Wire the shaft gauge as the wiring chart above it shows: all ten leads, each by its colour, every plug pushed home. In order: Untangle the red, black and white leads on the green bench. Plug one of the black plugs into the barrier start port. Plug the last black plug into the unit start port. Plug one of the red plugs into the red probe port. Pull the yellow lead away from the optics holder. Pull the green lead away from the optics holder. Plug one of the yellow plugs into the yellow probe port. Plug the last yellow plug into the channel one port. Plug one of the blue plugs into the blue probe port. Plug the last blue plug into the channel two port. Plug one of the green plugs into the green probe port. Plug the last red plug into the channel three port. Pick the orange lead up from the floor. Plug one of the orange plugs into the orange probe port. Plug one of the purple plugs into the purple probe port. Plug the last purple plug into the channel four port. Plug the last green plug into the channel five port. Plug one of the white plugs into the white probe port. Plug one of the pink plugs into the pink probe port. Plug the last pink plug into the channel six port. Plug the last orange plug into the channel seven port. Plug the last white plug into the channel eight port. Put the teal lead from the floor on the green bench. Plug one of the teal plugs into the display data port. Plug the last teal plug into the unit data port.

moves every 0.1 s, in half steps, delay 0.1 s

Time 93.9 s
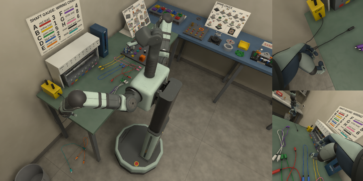C552 R505750546474591467409466478014t513521605i513558605m506536562r492534555e567665539 L413787414545587520586463466013t514479591i514442591m505463562r492466555e447679371

L516520597523506519500
L514520596525506519500
L514522596525506519500
L514522594525506519500
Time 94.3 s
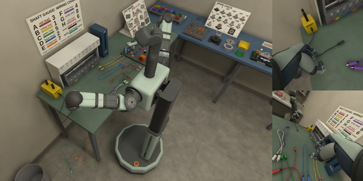C552 R505750546474591467409466478014t513521605i513558605m506536562r492534555e567665539 L415793438533588534589484457013t514479591i514442591m505463562r492466555e440689377

L516526587521504516500
L514532572516504511500
L513532549511502506500
L511528529
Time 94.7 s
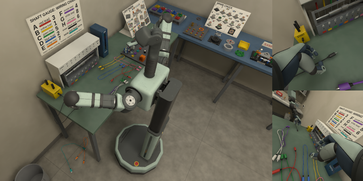C552 R505750547474591467409466478014t513521605i513558605m506536562r492534555e568665539 L418799455526586544588498453013t514479591i514442591m505463562r492466555e435700386

L508516512
hold
hold
hold
